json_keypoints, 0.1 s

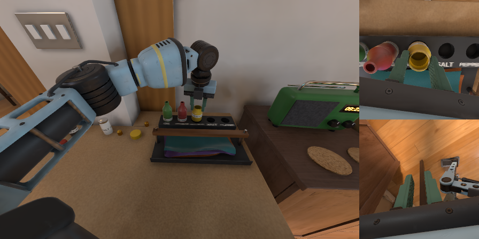R 268 -429 62, 1 0 -100, -100 -1 -1, 20. L 683 123 98, 17 3 -98, 14 -99 0, 35. Base. Head 22 38. Camera 250 32 373, 73 29 -62, 37 -93 0
{"right": {"points": [267.4, -429.4, 181.9, 288.3, -428.9, 62.1, 248.4, -429.2, 61.7]}, "left": {"points": [662.8, 119.5, 216.5, 687.1, 95.5, 98.2, 679.5, 150.3, 98.5]}, "base": [0.0, 0.0, 0.000], "head": [0.382, 0.663]}

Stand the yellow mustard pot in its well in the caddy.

{"right": {"points": [267.1, -429.4, 181.9, 288.2, -428.9, 62.1, 248.3, -429.2, 61.7]}, "left": {"points": [662.8, 119.5, 214.5, 686.7, 98.4, 96.2, 679.9, 147.4, 96.4]}}
